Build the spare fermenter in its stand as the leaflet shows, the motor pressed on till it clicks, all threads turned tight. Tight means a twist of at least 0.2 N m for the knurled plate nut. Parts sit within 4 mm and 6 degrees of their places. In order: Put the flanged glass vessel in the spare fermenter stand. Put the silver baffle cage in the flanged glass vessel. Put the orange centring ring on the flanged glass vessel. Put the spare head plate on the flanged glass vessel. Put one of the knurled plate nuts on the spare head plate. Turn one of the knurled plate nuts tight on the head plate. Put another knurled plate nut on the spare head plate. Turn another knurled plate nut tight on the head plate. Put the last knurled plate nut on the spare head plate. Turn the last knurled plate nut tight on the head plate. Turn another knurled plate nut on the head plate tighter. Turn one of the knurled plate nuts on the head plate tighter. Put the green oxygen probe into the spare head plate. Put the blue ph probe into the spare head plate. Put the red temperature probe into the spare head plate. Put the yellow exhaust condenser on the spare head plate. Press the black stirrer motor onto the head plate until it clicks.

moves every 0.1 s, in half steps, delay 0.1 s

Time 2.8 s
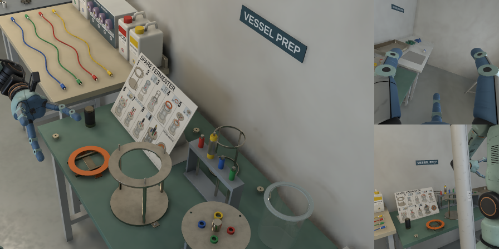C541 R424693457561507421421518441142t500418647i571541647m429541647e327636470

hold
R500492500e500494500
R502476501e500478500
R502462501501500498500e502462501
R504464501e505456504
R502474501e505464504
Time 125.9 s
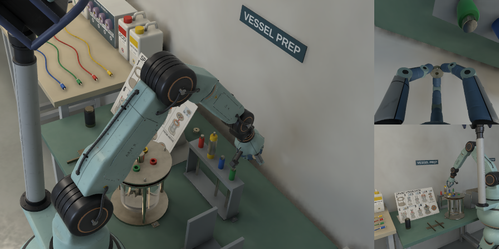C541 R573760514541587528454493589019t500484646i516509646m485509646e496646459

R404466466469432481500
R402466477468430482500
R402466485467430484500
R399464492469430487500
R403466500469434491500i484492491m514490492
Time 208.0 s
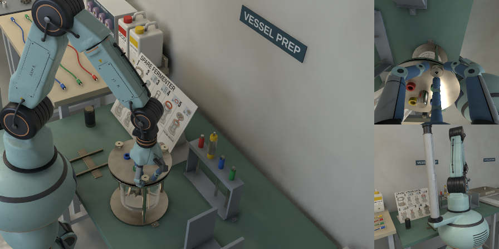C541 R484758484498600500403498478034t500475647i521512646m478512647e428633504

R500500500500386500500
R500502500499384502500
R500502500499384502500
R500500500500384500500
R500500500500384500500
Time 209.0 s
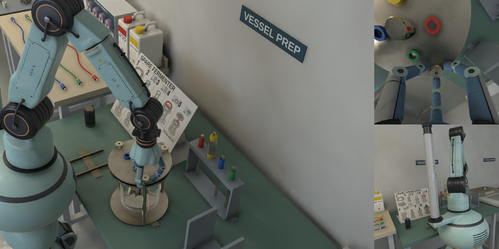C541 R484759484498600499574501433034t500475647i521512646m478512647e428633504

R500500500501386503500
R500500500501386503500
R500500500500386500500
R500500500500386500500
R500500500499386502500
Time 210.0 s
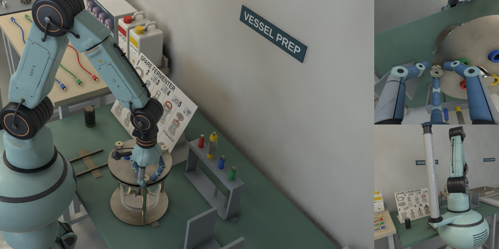C541 R484759484498600500511501599034t500475647i521512646m478512647e428633504

R500500500500384500500
R500500500500386500500
R500500500499414502500
R500500500500458500500
R500500500500488500500
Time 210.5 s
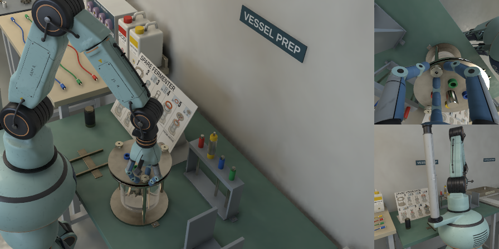C541 R483759485498600500422499562034t500475647i521512646m478512647e428633504

hold
hold
Rt500505500i496498500m505498500
R500498500
Rt500505500m505497500
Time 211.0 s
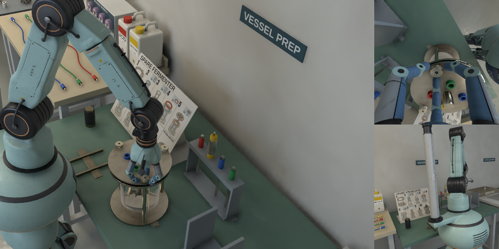C541 R483759485498600500419499558030t500477647i520512646m480511647e428633504

R501500498500508500500t500505500i496498500m505497500
R501500498500550500500t500505500m505497500
R500500500501592498500t500501500i496498501m501499500
R500500500501610498500t500504498i497498498m505497497
R498500499500614500500t500508496i491495495m509493494
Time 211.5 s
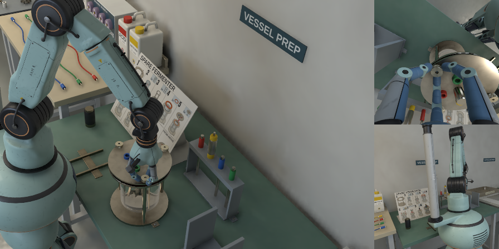C541 R484758485498600500454500589023t500481648i517510648m484510648e428633504

R500502500500616500500t500512494i487493492m514490492
R499500502500616500500i487493493m514490492
R499498502501616498500
R500500500501616498500
R498498499500616500500
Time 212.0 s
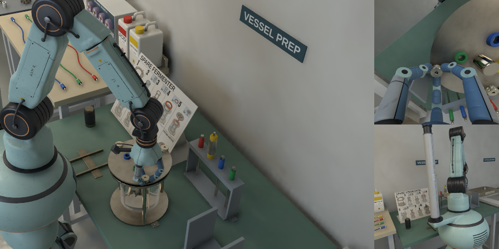C541 R484759484499600499557501582020t500482647i516509646m485509646e428633504

R499498502500616500500
R499500502501614498500
R500498500501614498500
R500498500501616498500
R499498502501614498500
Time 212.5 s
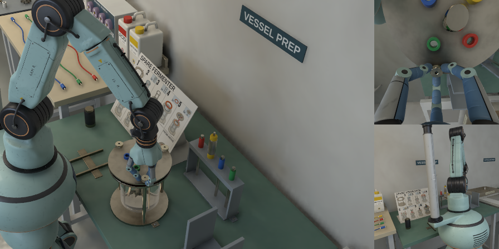C541 R484759484498600499599502486020t500482646i515509646m485509647e428633504

R499498502501614498500
R499498502500616500500
R499498502500616500500
R500498500501614498500
R500498500501616498500
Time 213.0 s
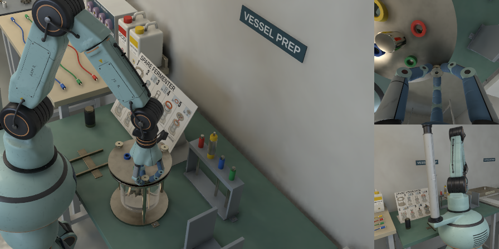C541 R483759484498600499534500406020t500483646i516508646m486510647e428633504

R500498500501618498500t500509496i489497495m510489494
R502498501501614498500t500507497i490499496m507490495
R502498501501614498500i489500496m506489495
R500500500500616500500
R500500500500616500500i489501496m506488495
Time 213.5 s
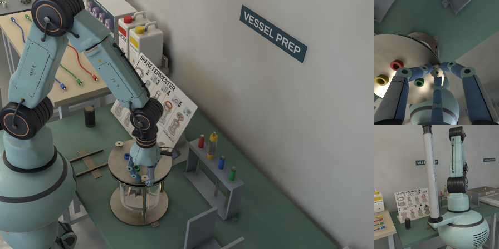C541 R483759485498600500431499427020t500482646i517507646m486511647e428633504

R500500500498616499500t500509496i487500495m507487494
R500500500499608497500i486500494m509485493
R500500500501566498500t500507497i490499496m508490495
R500500500500524500500t500508497i488499495m509489494
Rt500510496i487499494m510488493
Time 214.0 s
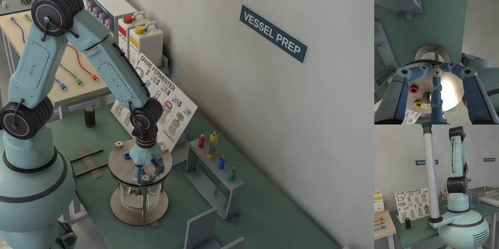C541 R483759485499600500400499503020t500482646i516508646m485509647e428633504

Rt500511495i485498493m511487492
Rt500508497i489497496m509491495
Rt500503499i496499499m503497499
Rt500499500i501501500m499501500
Rt500497500i503502500m497501500
Rt500495500i504503500m495502500
Rt500491500i507506500m491504500
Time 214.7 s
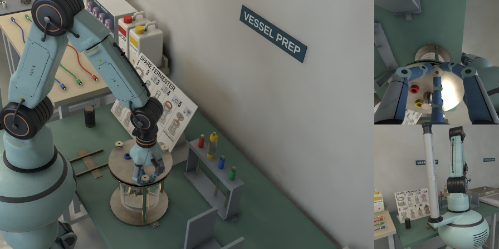C541 R484759485498600499400498503023t500481647i518509646m484511647e428633504

Rt500493500i505504500m493503500
hold
hold
hold
R500500500500492500500
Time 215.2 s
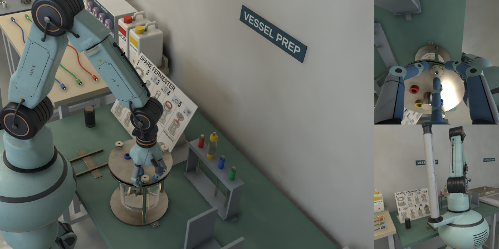C541 R484759485498600499400498503039t500472647i524513646m476514647e428633504

R500500500500452500500
R498500499499408502500
R497500501499388502500
R497500501501386503500
R498500499502388501500
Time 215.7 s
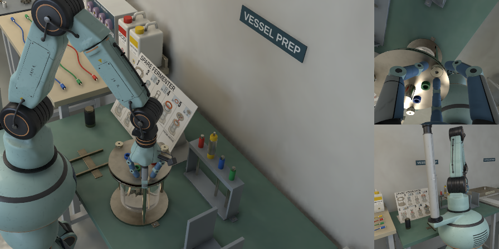C541 R483759485498600499421498439040t500472647i524513646m476514647e428633504

R498500499500396500500
R499500502500432500500
R499500502500476500500
hold
hold
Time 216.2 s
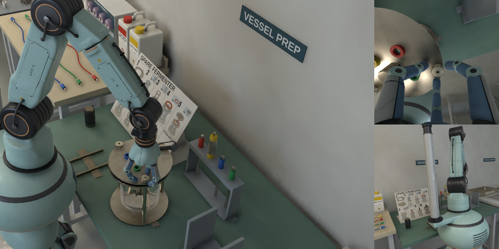C541 R483759485498600499471499404040t500472647i524513646m476514647e428633504

Rt500505500i496499501m505497500
hold
Rt500505500i496498500
Rt500505500i495497500m505497500
Rt500505500i495497500m505497500
Rt500505500m505497500
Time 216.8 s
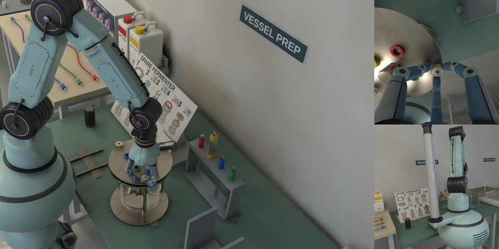C541 R483759485498600499471499404027t500479647i519511647m482511647e428633504

Rt500505500i500499500m505497500
R500500500t500500499i500500499m505497500
Rt500502499i497498499m502499499
Rt500515493i479488489m517490489
Rt500526486i468481478m529483477
Rt500526485i467481476m530483476
R500498500500504500500
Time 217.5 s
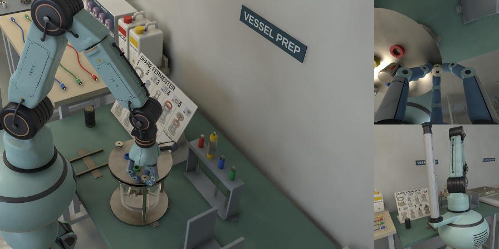C541 R483759485498600499471499404019t500483646i517510647m487507646e428633504

R498498499500526500500t500526484i468480475m530483475
R497498501500548500500i467480475m531483475
R499498502500558500500t500527483i466481473m531481474
R499498502500558500500t500528481i462482470m531479472
R502498501500558500500t500531479i457483465m532475468
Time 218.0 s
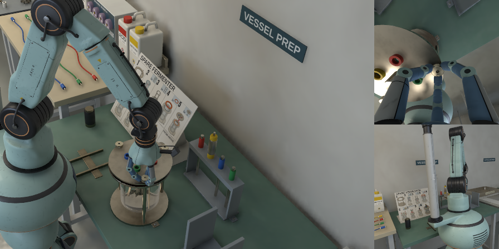C541 R483759485498600500444499417018t500484646i519506646m490510645e428633504

R502498501500556500500t500533477i454484462m531473466
R503496499500536500500i452486461m530471466
Ri452487462m528470466
Rt501532477i452488462m528469466
hold
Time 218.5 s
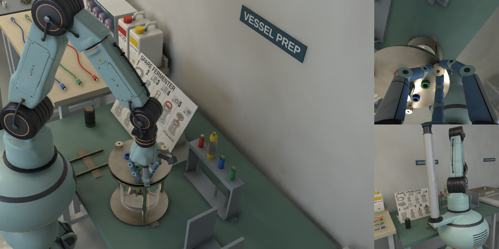C541 R483759485498600500417498444018t500485645i521503646m493512645e428633504

Rt501525484i458487471m526475474
Rt500509496i485495494m509491494
Rt500499500i501500500m500501500
Rt500497500i503501500m498502500
Rt500496500i504502500m496502500
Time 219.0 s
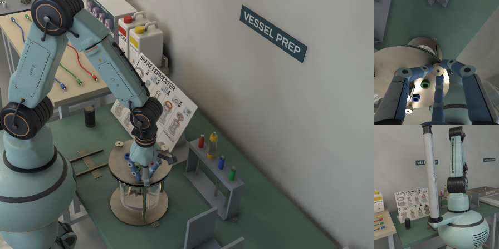C541 R483759485498600500417498444021t500483646i522504647m492513645e428633504

Rt500490500i505507499m487503500
Rt500489500i502508500m485504500
Rt500494501i499507500m488500501
Rm495499501
hold
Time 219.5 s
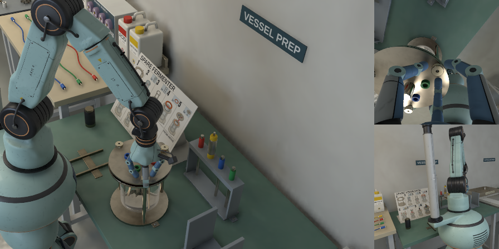C541 R483758485498600500417498444041t500471646i526512647m478516646e428633504

R500500500500494500500t500501500i499501500m500499500
R500500500500462500500m500499500
R499500497500428500500
R499500497500414500500
R499500497500420500500
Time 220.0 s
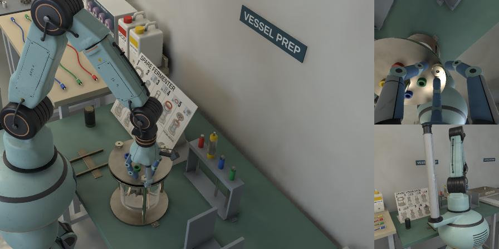C541 R483758485498600500437498423039t500473647i524514647m476514646e428633504

R499500497500450500500
R501500498500482500500
R500500500
hold
Rt500505500i496498500m504497500
hold
